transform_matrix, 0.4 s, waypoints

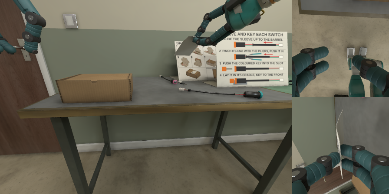R 580 -215 1013, 81 42 -41, -43 -5 -90, 0, tips 0 -8 144, 12 6 146, -12 7 145. L 432 234 970, 0 0 -100, 0 -100 0, 34, tips 0 26 145, 12 -25 147, -12 -25 146. Base. Head -4 20. Camera 187 -6 943, 94 -6 -34, -7 -100 0
right matrix: 0.397 -0.433 0.809 0.580 -0.907 -0.049 0.419 -0.215 -0.142 -0.900 -0.412 1.013; gripper: 0.000; thumb: 0.000 -0.008 0.144; index: 0.012 0.006 0.146; middle: -0.012 0.007 0.145
left matrix: 1.000 0.005 0.002 0.432 0.005 -1.000 -0.003 0.234 0.002 0.003 -1.000 0.970; gripper: 0.034; thumb: 0.000 0.026 0.145; index: 0.012 -0.025 0.147; middle: -0.012 -0.025 0.146
base: 0.000 0.000 0.000
head: -0.068 0.350

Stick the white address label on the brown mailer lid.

right matrix: 0.397 -0.433 0.809 0.580 -0.907 -0.049 0.419 -0.215 -0.142 -0.900 -0.412 1.012; thumb: 0.000 -0.003 0.142; index: 0.012 0.002 0.145; middle: -0.012 0.004 0.144
left matrix: 1.000 0.005 0.001 0.433 0.005 -1.000 -0.002 0.234 0.001 0.002 -1.000 0.970
base: 0.001 0.020 -0.002
